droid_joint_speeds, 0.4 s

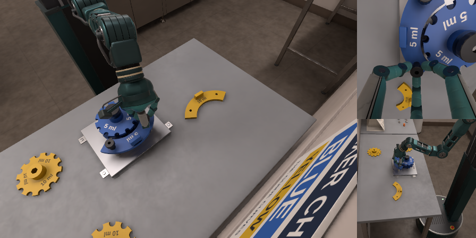R joints 9 13 97 -11 -71 -164, 507 -85 98, 0 1 -100, -91 42 1, 23, tips 0 -19 153, 18 10 152, -17 10 153. Torso joints 825. Base. Camera 811 -195 575, -42 32 -85, 65 76 -3

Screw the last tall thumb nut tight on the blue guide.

[-0.23, 0.16, -0.22, -0.93, -0.49, 1.54, 0.97, 0.000, 0.033, -0.019, -0.043, -0.025, -0.029, 0.043, -0.024, -0.030, 0.000, 0.000, 0.000, 0.000]
